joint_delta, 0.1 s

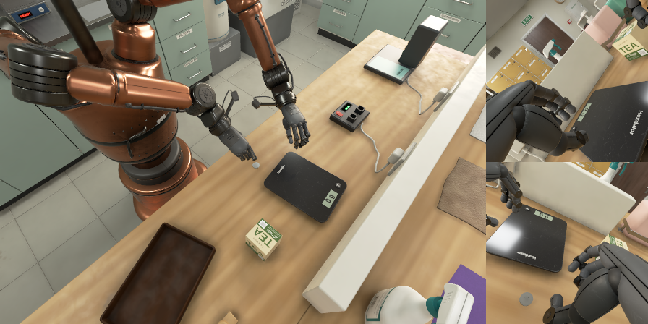R joints -2 72 34 90 58 -47 -50, 570 130 103, 9 38 -92, 97 -23 0, 23, tips 13 15 90, 14 64 91, 5 37 62, -9 34 56. L joints 15 57 -13 86 -64 -43 26, 650 251 104, 45 -21 -87, -80 35 -49, 26, tips 13 -20 104, 18 -59 105, 3 -59 105, -10 -59 102. Torso joints 236. Camera 857 -185 692, -39 39 -83, 72 69 -1

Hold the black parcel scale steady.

R500500500500500500500501t500500500i500500500m500500501r500501499 L497501501509534497465499t500500500i500500500m500500500r500500500
